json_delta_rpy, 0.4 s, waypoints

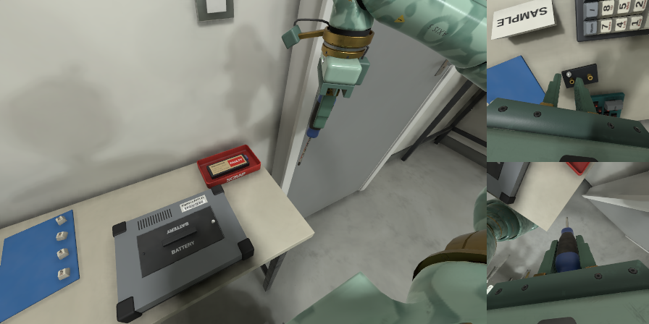R 403 -330 274, 1 0 -100, 78 -63 0, 29. L 463 469 48, 1 -1 -100, 43 90 0, 24. Base. Camera 166 -36 504, 61 -31 -73, -45 -89 0

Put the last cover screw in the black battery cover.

{"right": {"position": {"x": 0.0, "y": 0.0, "z": 0.2}, "grip": 0.00}, "left": {"position": {"x": -5.9, "y": -0.4, "z": -4.4}, "rotation": {"roll": -0.9, "pitch": -0.9, "yaw": 31.3}}, "base": {"forward": 0.0, "left": 0.1, "turn_left": 0.0}}
